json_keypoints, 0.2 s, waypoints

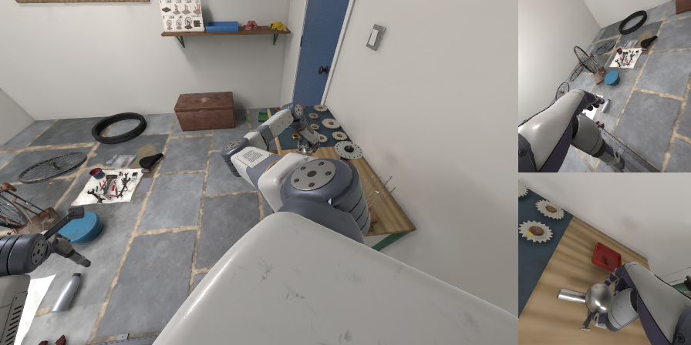R 191 -744 104, 1 0 -100, -95 -31 -1, 33, tips 15 14 124, 14 81 125, 6 43 67, -9 40 59, -21 40 53. L 623 51 143, 0 0 -100, -100 0 0, 96, tips 15 12 123, 21 -106 124, 4 -106 125, -13 -107 122, -28 -104 102. Base. Head -61 49. Camera 88 -68 662, 32 -58 -75, -88 -48 0
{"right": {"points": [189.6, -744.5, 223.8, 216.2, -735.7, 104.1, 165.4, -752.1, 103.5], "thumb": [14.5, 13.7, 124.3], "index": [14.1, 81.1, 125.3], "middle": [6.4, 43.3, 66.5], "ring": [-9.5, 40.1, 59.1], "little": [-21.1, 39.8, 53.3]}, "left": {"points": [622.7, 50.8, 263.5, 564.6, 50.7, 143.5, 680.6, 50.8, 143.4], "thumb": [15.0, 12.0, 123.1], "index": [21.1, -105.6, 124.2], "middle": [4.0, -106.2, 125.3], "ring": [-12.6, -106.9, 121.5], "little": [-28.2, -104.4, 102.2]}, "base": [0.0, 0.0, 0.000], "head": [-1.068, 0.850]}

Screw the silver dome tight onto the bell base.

{"right": {"points": [191.0, -745.4, 223.2, 210.1, -747.8, 103.2, 172.1, -741.7, 103.2], "thumb": [16.5, 21.7, 123.3], "index": [15.4, 70.7, 124.2], "middle": [6.4, 43.3, 63.5], "ring": [-9.5, 41.1, 56.9], "little": [-21.0, 40.4, 52.0]}, "left": {"points": [622.3, 50.3, 264.0, 564.2, 50.3, 144.0, 680.2, 50.3, 143.9]}, "base": [-0.1, 0.7, -0.001], "head": [-1.067, 0.850]}
